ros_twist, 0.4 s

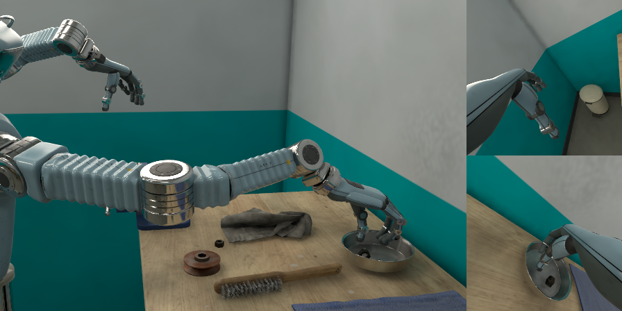R 520 -760 50, 3 -4 -100, 59 -80 5, 28, tips 16 67 126, 24 111 127, 7 112 128, -11 112 122, -28 115 106. L 534 -14 252, 0 0 -100, -100 0 0, 108, tips 16 -23 126, 25 -155 127, 6 -155 127, -11 -156 122, -28 -156 103. Camera -475 -1027 500, 81 51 -27, 54 -84 3

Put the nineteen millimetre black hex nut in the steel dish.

right_twist: {linear: {x: -0.055, y: 0.101, z: 0.090}, angular: {x: 0.02, y: 0.01, z: -0.14}}
right_gripper: {position: 0.042}
right_thumb: {thumb_x: -0.002, thumb_y: -0.014, thumb_z: 0.004}
right_index: {index_x: 0.000, index_y: 0.016, index_z: 0.000}
right_middle: {middle_x: 0.000, middle_y: 0.016, middle_z: 0.000}
right_ring: {ring_x: 0.000, ring_y: 0.016, ring_z: 0.000}
right_little: {little_x: 0.000, little_y: 0.015, little_z: 0.001}
left_twist: {linear: {x: 0.000, y: 0.000, z: 0.000}, angular: {x: 0.00, y: 0.00, z: 0.00}}
left_gripper: {position: 0.108}
left_thumb: {thumb_x: 0.000, thumb_y: 0.000, thumb_z: 0.000}
left_index: {index_x: 0.000, index_y: 0.000, index_z: 0.000}
left_middle: {middle_x: 0.000, middle_y: 0.000, middle_z: 0.000}
left_ring: {ring_x: 0.000, ring_y: 0.000, ring_z: 0.000}
left_little: {little_x: 0.000, little_y: 0.000, little_z: 0.000}
